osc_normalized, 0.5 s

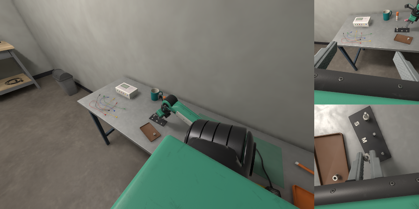R 423 -568 81, 36 -9 -93, -26 -97 0, 13. L 538 79 504, 33 -87 -37, -91 -19 -37, 110. Camera 102 -70 727, 43 -61 -66, -82 -58 0

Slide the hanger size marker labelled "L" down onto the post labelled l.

[-0.124, -0.166, -0.007, 0.004, -0.001, -0.041, 1.00, 0.001, -0.003, 0.000, 0.000, 0.000, 0.000, -1.00]
